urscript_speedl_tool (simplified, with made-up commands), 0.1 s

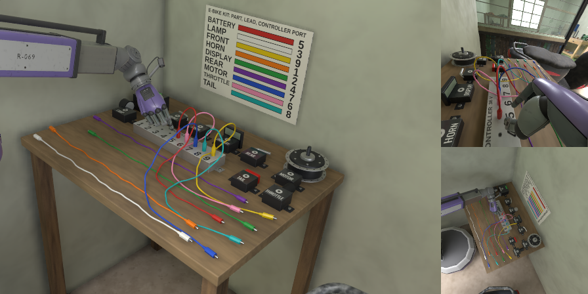R -106 578 1185, 44 88 16, 34 0 -94, 8, tips 15 29 122, 15 67 123, 6 36 87, -8 31 78, -18 33 70. Base. Camera 663, 4 48 88, 100 -9 0

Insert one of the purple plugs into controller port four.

speedl(in_tool([-0.022, -0.080, -0.085, 0.15, 0.03, -0.22]), a=5)
rq_move(237)
set_thumb([0.000, 0.015, 0.000])
set_index([-0.004, -0.014, 0.004])
set_middle([0.000, 0.000, 0.000])
set_ring([0.000, 0.000, 0.000])
set_little([0.000, 0.000, 0.000])
set_base([0.000, 0.000, 0.00])
